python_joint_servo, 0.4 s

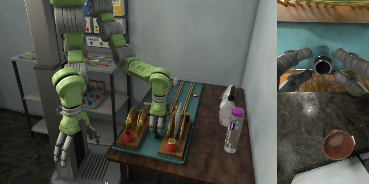R joints 70 -32 84 62 116 152 -15, 202 -536 155, 0 0 -100, 48 88 0, 126, tips 18 -74 147, 18 74 147, -18 74 147, -18 -74 147. L joints -49 47 -5 53 141 117 90, 454 -234 55, 0 0 -100, 17 98 0, 32, tips 19 24 146, 18 -24 147, -18 -24 147, -18 24 147. Torso joints 660. Base. Camera 511 -1138 698, -14 88 -45, 99 16 -1
right.servo_j([1.227, -0.560, 1.466, 1.089, 2.026, 2.661, -0.269])
right.gripper.move(0.126)
right.move_thumb(0.018, -0.074, 0.147)
right.move_index(0.018, 0.074, 0.147)
right.move_middle(-0.018, 0.074, 0.147)
right.move_ring(-0.018, -0.074, 0.147)
left.servo_j([-0.856, 0.815, -0.084, 0.931, 2.460, 2.042, 1.567])
left.gripper.move(0.032)
left.move_thumb(0.019, 0.024, 0.146)
left.move_index(0.018, -0.024, 0.147)
left.move_middle(-0.018, -0.024, 0.147)
left.move_ring(-0.018, 0.024, 0.147)
torso.move(0.660)
base.move(0.000, 0.000, 0.000)

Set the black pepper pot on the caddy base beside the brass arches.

left.servo_j([-0.857, 0.812, -0.082, 0.935, 2.458, 2.045, 1.566])
left.gripper.move(0.023)
left.move_thumb(0.019, 0.020, 0.146)
left.move_index(0.018, -0.019, 0.147)
left.move_middle(-0.018, -0.019, 0.147)
left.move_ring(-0.018, 0.018, 0.147)
